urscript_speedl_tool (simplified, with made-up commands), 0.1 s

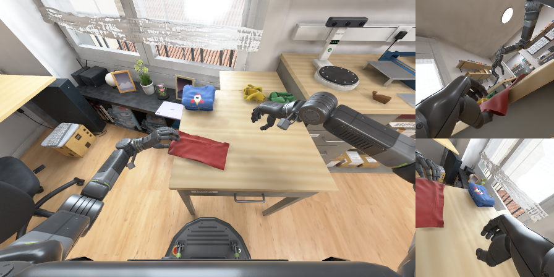R 214 438 406, -10 98 14, -56 -17 81, 30, tips 15 24 124, 21 69 125, 4 69 125, -13 70 122, -28 72 109. L -155 548 386, 87 46 18, -45 89 -9, 37, tips 16 -25 123, 21 -74 125, 4 -78 125, -13 -76 122, -28 -78 109. Base. Head 0 49. Camera 1331, 0 80 60, 100 0 0

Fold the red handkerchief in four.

right: speedl(in_tool([0.000, 0.000, 0.000, 0.00, 0.00, 0.00]), a=5)
right: rq_move(177)
right: set_thumb([0.000, 0.000, 0.000])
right: set_index([0.000, 0.000, 0.000])
right: set_middle([0.000, 0.000, 0.000])
right: set_ring([0.000, 0.000, 0.000])
right: set_little([0.000, 0.000, 0.000])
left: speedl(in_tool([-0.003, -0.005, -0.024, 0.11, -0.01, 0.01]), a=5)
left: rq_move(152)
left: set_thumb([-0.006, 0.034, 0.013])
left: set_index([0.000, 0.000, 0.000])
left: set_middle([0.001, 0.010, 0.011])
left: set_ring([0.000, 0.030, 0.000])
left: set_little([0.000, 0.020, 0.000])
set_base([0.000, 0.000, 0.00])
set_head([0.00, 0.00])
